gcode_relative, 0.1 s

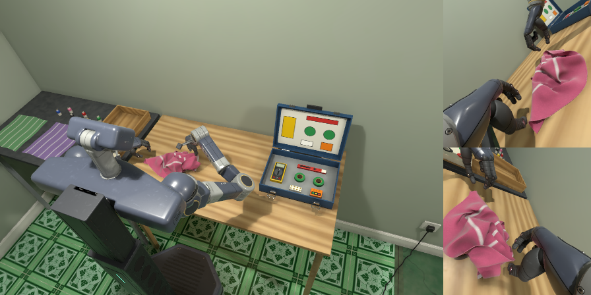R 505 -1 90, 0 0 -100, 61 79 0, 31, tips 15 23 124, 24 69 125, 6 69 125, -10 40 66, -21 39 60. L 435 267 67, 28 -20 -94, -77 54 -34, 37, tips 15 -21 125, 24 -73 125, 6 -72 125, -10 -41 66, -21 -39 60. Base. Camera -366 -630 1250, 60 32 -74, 37 -92 -10

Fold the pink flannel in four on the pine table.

T1 G91 G1 X0.0 Y0.0 Z0.0 A0.0 B0.0 C0.0 S26.9
T1 M100 (thumb) 0.0 -1.1 1.0
T1 M100 (index) 0.0 1.7 1.0
T1 M100 (middle) 0.0 1.4 1.0
T2 G91 G1 X0.0 Y0.0 Z0.0 A0.0 B0.0 C0.0 S29.0
T2 M100 (thumb) 0.0 -5.9 -2.2
T2 M100 (index) 0.0 2.4 -1.0
T2 M100 (middle) 0.0 2.9 -1.2
T2 M100 (ring) -1.0 0.0 -1.2
